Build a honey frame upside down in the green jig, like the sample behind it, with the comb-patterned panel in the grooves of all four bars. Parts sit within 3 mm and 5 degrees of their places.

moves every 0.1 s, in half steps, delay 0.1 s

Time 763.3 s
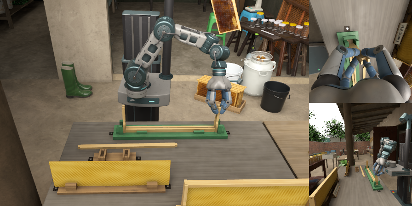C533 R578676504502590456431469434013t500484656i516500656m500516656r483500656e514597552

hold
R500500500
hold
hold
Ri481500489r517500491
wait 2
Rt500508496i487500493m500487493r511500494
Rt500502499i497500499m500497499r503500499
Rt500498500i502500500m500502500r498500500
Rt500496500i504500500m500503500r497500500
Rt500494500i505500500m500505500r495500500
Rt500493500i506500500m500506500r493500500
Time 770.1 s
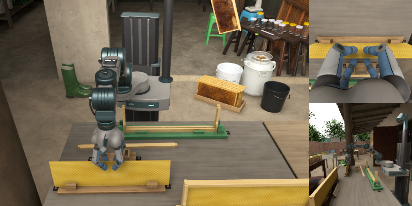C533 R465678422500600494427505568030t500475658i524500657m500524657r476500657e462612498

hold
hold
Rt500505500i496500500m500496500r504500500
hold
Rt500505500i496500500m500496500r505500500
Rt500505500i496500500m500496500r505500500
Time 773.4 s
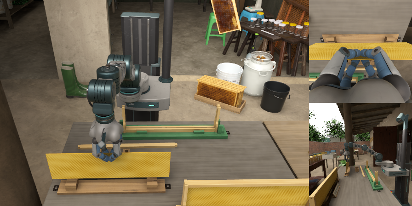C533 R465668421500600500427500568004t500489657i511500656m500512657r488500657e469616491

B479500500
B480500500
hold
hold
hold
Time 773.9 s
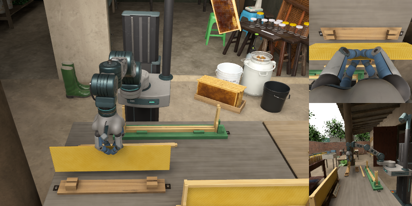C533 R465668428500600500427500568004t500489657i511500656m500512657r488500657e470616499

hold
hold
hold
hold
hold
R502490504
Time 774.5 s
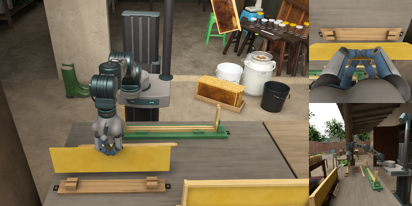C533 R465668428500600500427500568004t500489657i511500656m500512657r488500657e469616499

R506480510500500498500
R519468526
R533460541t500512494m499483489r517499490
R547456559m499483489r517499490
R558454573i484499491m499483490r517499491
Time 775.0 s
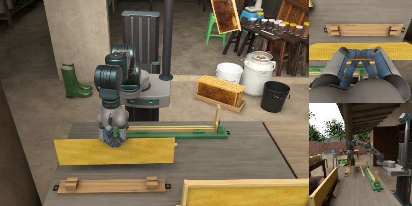C533 R470661434501600500427501568004t500489657i511500656m500512657r488500657e472611503

R562458581
R564460584
R564464584502502498500
R566468584
R568470584i484499490m499483490r517499490
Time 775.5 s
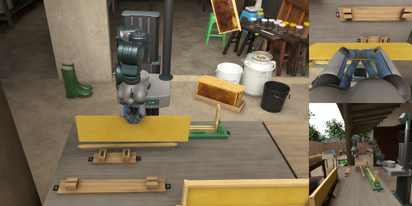C533 R486650455502600499428502569004t500489657i511500656m500512657r488500657e476597522

R568470586i484499490m499483490r517499490
R568470586i484499490m499483490r517499490
R568472584504500498500i484499490m499483490r517499490
R568474584i484499490m499483490r517499490
R570476584i484499491m499483490r517499490
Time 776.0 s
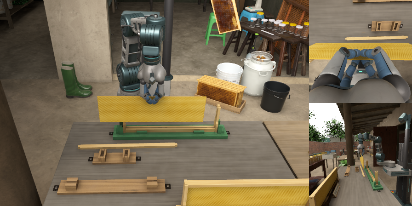C533 R503643477503600500428502569004t500489657i511500656m500512657r488500657e480590540

R568476584i484499491m499483491r517499491
R566478582i484499490m499483490r517499490
R556482573i484499490m498483490r517499490
R545488561i484499491m498483490r517499490
R531502537i484499491m498483490r517499490
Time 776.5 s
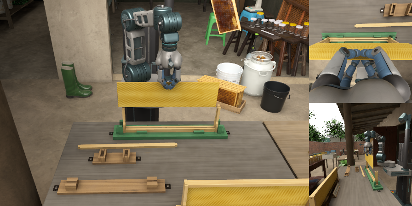C533 R520638499502600500428501569004t500489657i511500656m500512657r488500657e479588557

R518514520i484499491m498483490r517499490
R508516506i484499490m498483490r517499490
R502512504i484499490m498483490r517499490e520500488
R500508502i484499490m498483490r517499490e518498488
Ri484499491m498483490r517499490e510500494
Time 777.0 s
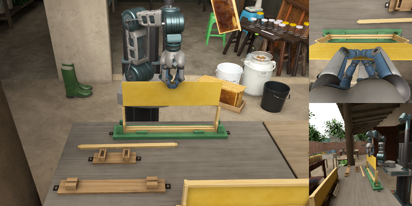C533 R523641502503600501428502569004t500489657i511500656m500512657r488500657e481588556

Ri484499491m498483490r517499490
Ri484499490m498483490r517499490
Ri484499490m498483490r517499490
Ri484499490m498483490r517499490
Ri484498491m498483491r517498490
Ri484498491m498483491r517498490e496502494
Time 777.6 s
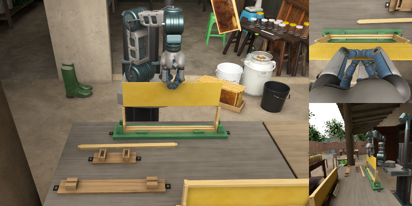C533 R523642502503600501428501569004t500489657i511500656m500512657r488500657e482588556

Ri484498491m498483491r517498490e488502486
Ri484498491m498483490r517498490e484502482
Ri484498491m498483490r517498490e482502482
Ri484498490m498483490r517498490e482502484
Ri484498490m498483490r517498490e482502486
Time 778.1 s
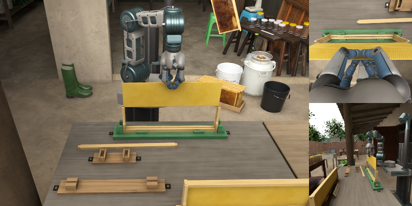C533 R523642502503600501428501569004t500489657i512500657m500512657r488500657e479588553

Ri484498490m498483490r517498490e484502490
Ri484498491m498483490r517498490e484504490
R500498498500500498500i484498491m498483490r517498490
R500504498i484498491m498483490r517498490
R504508500498500498500i484498490m498483490r517498490
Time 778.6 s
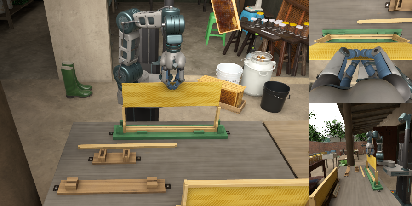C533 R523642501503600501428502569004t500489657i512500657m500512657r488500657e476588550

R502510502i484498490m498483490r517498490
R498508502i484498491m498483490r517498490
R496508500i484498491m498483490r517498490
R496508500502500500500i484498491m498483490r517498490
R498506500i484498490m498483490r517498490
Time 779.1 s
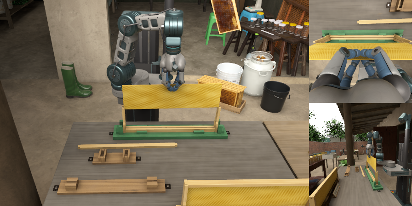C533 R523644502503600500428502569004t500489657i512500657m500512657r488500657e477591547

R502506498i484498491m498483491r517498490
R502508500500500502500i484498491m498483491r517498490
R500510500i484498491m498483490r517498490
R502510502i484498491m498483490r517498490
R504506502i484498491m498483490r517498490
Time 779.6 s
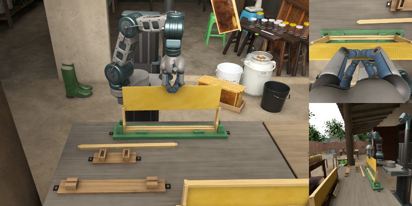C533 R523647501503600501428502569004t500489657i512500657m500512657r488500657e478592546

Rt499512494i484498490m498483490r517498490
R500500500t499512494i484498490m498484490r517498490
Rt499512494i484498491m498484490r518498490
Ri484498491m498484491r518498490
Ri484498491m498484491r517498490
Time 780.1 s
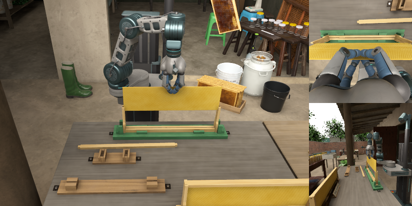C533 R523647502503600501428502569004t500489658i512500657m500512657r488500657e479593546

R500504500i484498491m498484491r518498490
R500508500t499512493i484498490m498484490r518498489
R500516500t499512493i484498490m498484490r518498489
R500524500i484498491m498484491r517498490e500524504
R500536500t499512494i484498491m498484491r517498490e504536506
R498544500t499512494i485498491m498484491r517498490e508544508
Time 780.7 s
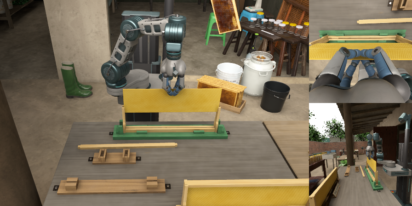C533 R524651502503600501428501569004t500489657i511500656m500512657r488500657e480596546

R500550500t499512494i484498491m498484491r517498490e510552510
R500554500i484498491m498484491r517498490e508554512
R500554500i484498491m498484491r517498490
R500552500t499512493i484498491m498484491r517498490
R500544502t499512493i484498491m498484491r517498490
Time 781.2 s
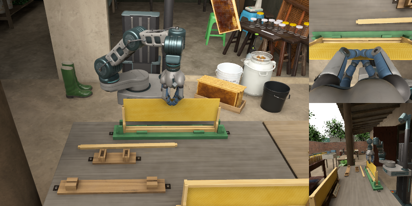C533 R523664502502600501428501569004t500489658i512500657m500512657r488500657e482609549

R500534502i484498491m498484491r517498490
R500524500i484498491m498484491r517498490
R500520498t499512494i484498491m498484491r517498490
R500516500t499512494i484498491m498484491r517498490
R498510500i484498491m498484491r517498490
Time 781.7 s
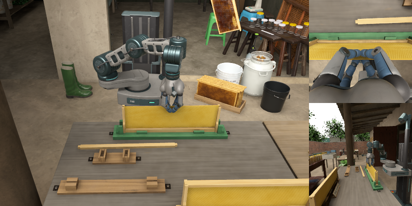C533 R524673502503600501428502569004t500489657i512500657m500512657r488500657e485618549

R500506500t499512493i484498490m498484491r517498490e496508508
R500504500t499512493i484498490m498484491r517498490
Rt499512493i484498490m498484491r517498490
Rt499512494i485498491m498484491r517498490
Rt499512494i485498491m498484491r517497490
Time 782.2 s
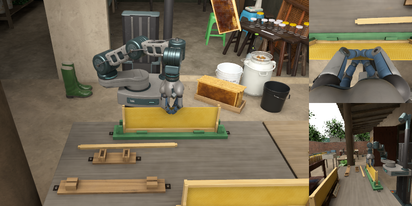C533 R523674502503600501428502569004t500489657i511500656m500512657r488500657e484620551

Rt499512494i485497491m498484491r517497490
Rt499512493i485497491m498484491r517497490
Rt500506497i492499496m499492496r509499496
Rt500500501i499500500m500500501r499500500
Rt500498500i502500500m500502500r498500500
R500504500t500496500i504500500m500504500r496500500
Rt500488499i511500499m500510499r490500499
Rt500488499i512500500m500512500r489500500
Rt500493499i507500500m500507500r494500500
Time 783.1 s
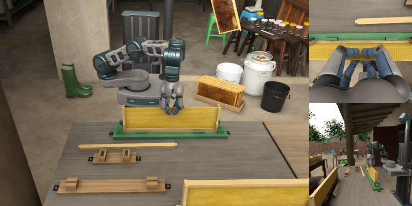C533 R523675502503600501428502569025t500478657i521500656m500522657r478500657e484620551

Rt500499500i502500501m500502500
R500494500t500491500i510500500m500509500r490500500
R500486500i510500500
R498468500498500500500i508500500
R496448498
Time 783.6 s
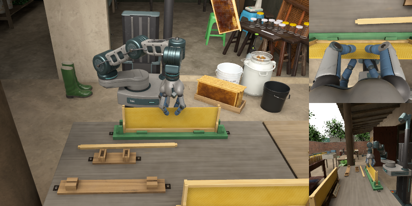C533 R523673502503600500428502569044t500468657i532500657m500531657r468500657e484619550

R484434492494500502500
R464430483490500504500
R439438473486500504500
R419454464484500504500
R407476458482500504500
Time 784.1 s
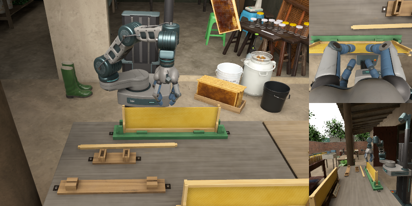C533 R514657497501600492428506569047t500467657i533500657m500533657r466500657e476603551

R403494456480498504500
R405512458482498504500e467528537
R407530460486500504500e477544535
R413548460
R421562462502498500500
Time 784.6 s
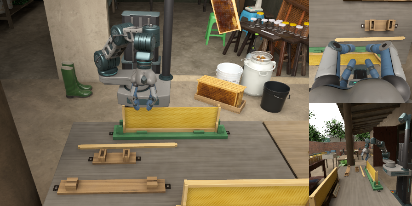C533 R489659486497598478427513567047t500467657i533500657m500533657r466500657e466606559

R431574466510498498500
R441586469516498498500
R453594475518498498500
R466600481518500498500
R476594487516500498500
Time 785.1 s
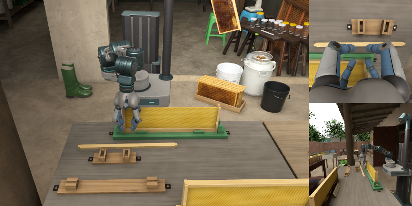C533 R474680478499599490426506567047t500467657i533500657m500533657r466500657e463625551

R486580492512500498500
R494564496508500498500
R498548498506500498500
R500534500
R500520500502500500500
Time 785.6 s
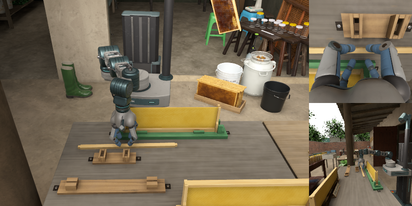C533 R471698477500600499426501567047t500467657i533500657m500533657r466500657e461642544

R500510500
hold
hold
hold
R500500500
R500504500
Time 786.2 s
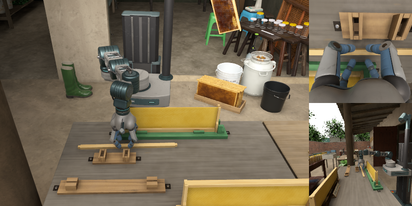C533 R471700477500600500426500567047t500467657i533500657m500533657r466500657e461644543

R500506500
R500508500
R500508500
R500510500
R500510500
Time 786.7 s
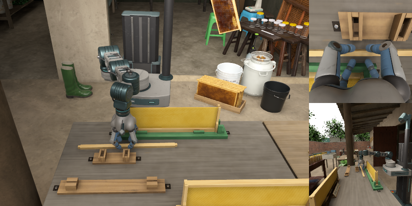C533 R471702477500600500426500567047t500467657i533500657m500533657r466500657e461646543

R500510500
R500508500
R500508500
R500508500
R500508500
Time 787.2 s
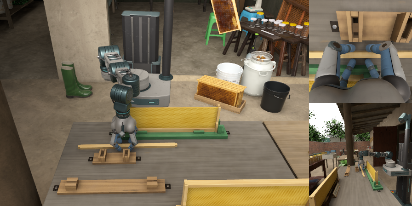C533 R471705477500600500426500567047t500467657i533500657m500533657r466500657e461649543

R500506500
R500500500
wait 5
Rt500504500i496500500m500496500r504500500
hold
Rt500504500i496500500m500496500r504500500
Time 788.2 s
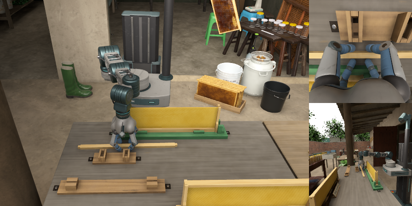C533 R471705477500600500426500567046t500468657i533500657m500532657r467500657e461649543

Rt500504500i496500500m500496500r504500500
Rt500504500i496500500m500496500r504500500
Rt500504500i496500500m500496500r504500500
Rt500504500i496500500m500496500r504500500
Rt500499500i496500500m500501500r499500500
Rt500503499i496500498m500495498r505500498
Rt500507497i490500495m500488495r512500495
Rt500512495i484500492m500482492r519500492
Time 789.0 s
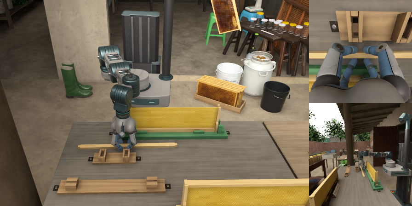C533 R471705477500600500426500567032t500475657i525500657m500526657r474500657e461649543

Rt500511495r517500492
R500496500
R500490500i485500493
R500482500
R500470500
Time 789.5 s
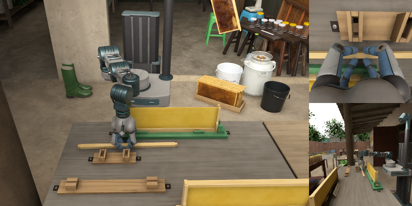C533 R471704477500600500426500567028t500477656i524500656m500524656r476500656e461648543

R500464500
R500462500
R500468500
R500478500
R500488500
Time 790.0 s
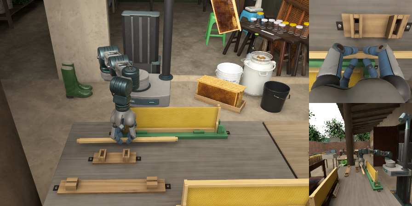C533 R471695477500600500426500567028t500477656i524500656m500524656r476500656e461640543

hold
hold
hold
R500490500
R502476502
R508454506
